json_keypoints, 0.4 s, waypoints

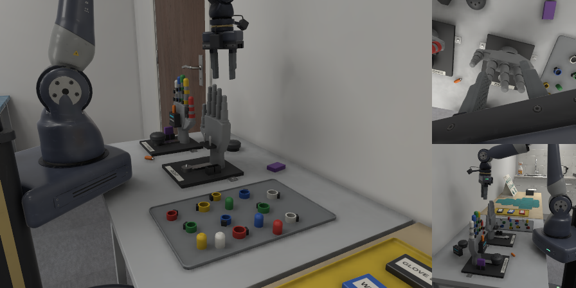R 406 -248 281, 6 -2 -100, -8 -100 1, 46. Base. Camera -424 -663 362, 84 45 -30, 47 -88 0
{"arm": {"points": [399.5, -246.2, 400.9, 408.8, -215.6, 280.7, 403.8, -281.2, 281.5]}, "base": [0.0, 0.0, 0.000]}

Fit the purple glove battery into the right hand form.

{"arm": {"points": [397.0, -343.5, 292.4, 428.2, -321.0, 174.1, 411.8, -384.8, 176.0]}, "base": [0.2, -0.1, 0.001]}
